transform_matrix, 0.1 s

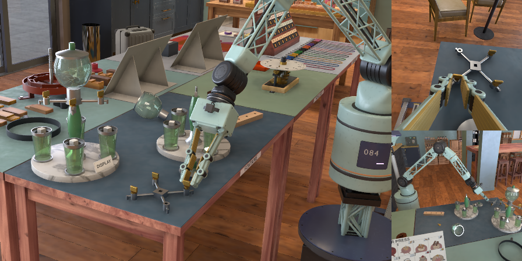R 802 -686 45, 60 -25 -76, -40 -92 -1, 23. Camera 2210 -547 738, -93 -9 -36, -11 99 5
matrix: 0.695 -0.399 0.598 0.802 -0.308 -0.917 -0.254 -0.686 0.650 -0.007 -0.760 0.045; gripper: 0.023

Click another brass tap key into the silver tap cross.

matrix: 0.697 -0.400 0.595 0.801 -0.309 -0.917 -0.253 -0.685 0.647 -0.008 -0.763 0.038; gripper: 0.018
